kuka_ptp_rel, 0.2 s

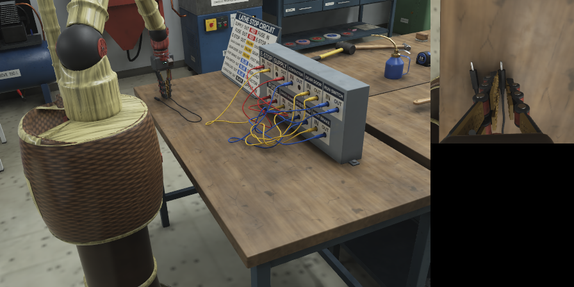R joints -58 45 29 67 0 38 -44, 391 580 23, 0 0 -100, 98 21 0, 10. Torso joints 353. Base. Camera -38 -1174 716, 30 83 -47, 92 -38 -7

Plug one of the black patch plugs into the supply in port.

PTP_REL {A1 0.66, A2 -4.32, A3 0.06, A4 2.91, A5 -0.08, A6 1.38, A7 2.70}
GRIP(0.0)
